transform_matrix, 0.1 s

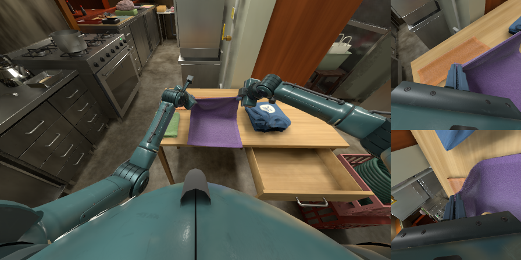R 653 -216 969, 69 15 -70, -72 15 -68, 3. L 679 20 953, 79 -31 -53, -57 -69 -44, 3. Base. Head 0 49. Camera 108 0 1349, 66 0 -75, 0 -100 0
right matrix: -0.001 -0.719 0.695 0.653 -0.978 0.146 0.150 -0.216 -0.209 -0.679 -0.703 0.969; gripper: 0.003
left matrix: 0.224 -0.572 0.789 0.679 -0.653 -0.689 -0.315 0.020 0.724 -0.444 -0.528 0.953; gripper: 0.003
base: 0.000 0.000 0.000
head: 0.001 0.851

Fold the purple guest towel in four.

right matrix: -0.002 -0.694 0.720 0.636 -0.978 0.151 0.143 -0.220 -0.208 -0.704 -0.679 0.965
left matrix: 0.236 -0.570 0.787 0.663 -0.638 -0.702 -0.317 0.018 0.733 -0.427 -0.529 0.951; gripper: 0.000
head: 0.002 0.851
